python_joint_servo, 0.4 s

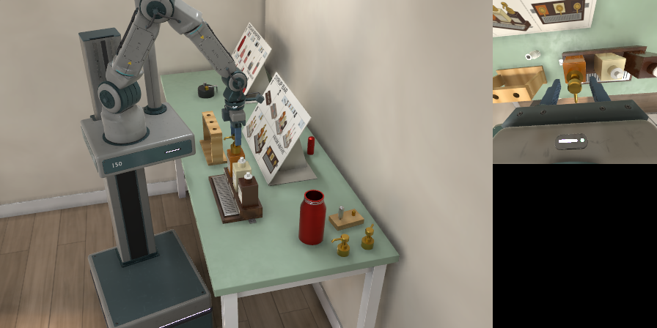R joints -33 26 34 127 -26 33 8, 245 346 191, 0 0 -100, 98 -21 0, 56. Torso joints 610. Base. Camera 1643 -283 1077, -76 36 -55, 44 90 -1
arm.servo_j([-0.568, 0.458, 0.595, 2.217, -0.461, 0.583, 0.142])
arm.gripper.move(0.056)
torso.move(0.610)
base.move(0.000, 0.000, 0.000)

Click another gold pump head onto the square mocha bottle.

arm.servo_j([-0.451, 0.314, 0.716, 2.164, -0.293, 0.758, -0.005])
